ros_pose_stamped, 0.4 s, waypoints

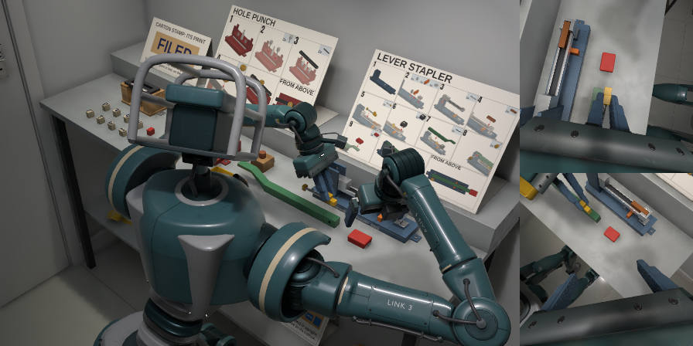R 318 -221 186, 26 33 -91, 80 -59 2, 105. L 408 -41 106, 4 -43 -90, -100 1 -5, 12. Base. Camera -554 -658 966, 61 54 -58, 66 -75 1
right_pose: {position: {x: 0.3182, y: -0.2213, z: 0.1861}, orientation: {x: -0.871, y: -0.441, z: -0.194, w: 0.090}}
right_gripper: {position: 0.1051}
left_pose: {position: {x: 0.4078, y: -0.0408, z: 0.1057}, orientation: {x: 0.681, y: -0.698, z: 0.173, w: 0.139}}
left_gripper: {position: 0.0119}
base: {forward: 0.0000, left: 0.0000, turn_left: 0.000}

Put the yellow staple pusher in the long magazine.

right_pose: {position: {x: 0.3183, y: -0.2214, z: 0.1863}, orientation: {x: -0.871, y: -0.442, z: -0.194, w: 0.090}}
left_pose: {position: {x: 0.4893, y: -0.0928, z: 0.1451}, orientation: {x: 0.664, y: -0.705, z: 0.233, w: 0.080}}
left_gripper: {position: 0.0000}
base: {forward: -0.0001, left: 0.0000, turn_left: 0.000}
